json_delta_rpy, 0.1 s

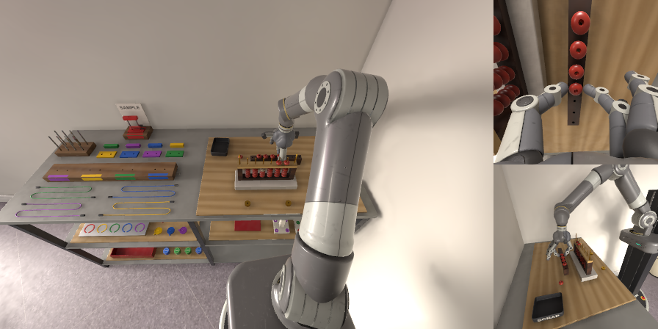R 650 -121 75, 6 -1 -100, 99 -14 6, 27, tips 0 -26 176, 30 95 176, 0 24 178, -30 96 176. Base. Camera 17 145 774, 65 -10 -76, -15 -99 0

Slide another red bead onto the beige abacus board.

{"arm": {"grip": 0.24, "index": {"index_x": 0.0, "index_y": 8.6, "index_z": -4.6}, "ring": {"ring_x": 0.0, "ring_y": 8.6, "ring_z": -5.1}}}
